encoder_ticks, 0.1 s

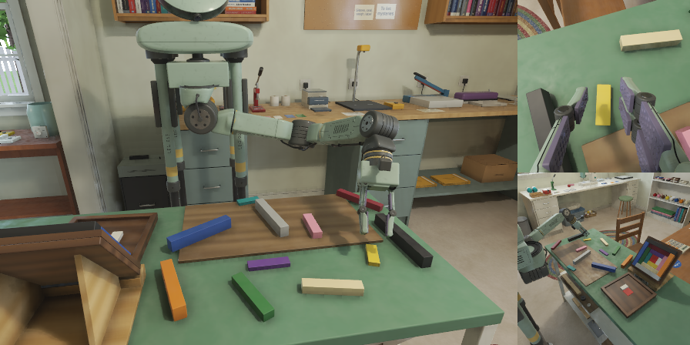R joints -85 77 69 82 88 75 29, 765 381 77, 58 -22 -79, -36 -93 0, 40. Torso joints 619. Camera 1313 30 450, -92 14 -37, 16 99 -1
1078,2924,2834,2976,3052,2899,2378,40,619

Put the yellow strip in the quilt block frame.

1105,2951,2856,2952,3064,2925,2362,40,619
